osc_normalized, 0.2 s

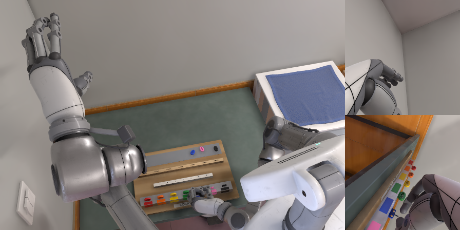R 458 -113 58, 81 -51 -30, 53 85 -2, 1, tips 18 38 123, 19 63 124, 7 47 77, -11 44 71. L 504 147 852, 76 -62 -17, -35 -19 -92, 104, tips 9 10 133, 25 -112 135, 6 -113 135, -11 -113 131. Base. Camera -7 313 1235, 52 -39 -76, -66 -75 -8

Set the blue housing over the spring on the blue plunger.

[0.033, -0.020, 0.043, 0.036, 0.065, 0.068, 0.75, -0.007, -0.046, 0.000, -0.006, 0.041, 0.000, 0.000, -0.003, 0.007, 0.000, 0.000, 0.000, -0.002, 0.002, 0.000, 0.000, 0.000, 0.000, -1.00, 0.000, 0.000, 0.000, 0.000, 0.000, 0.000, 0.000, 0.000, 0.000, 0.000, 0.000, 0.000, 0.000, 0.000, 0.000]
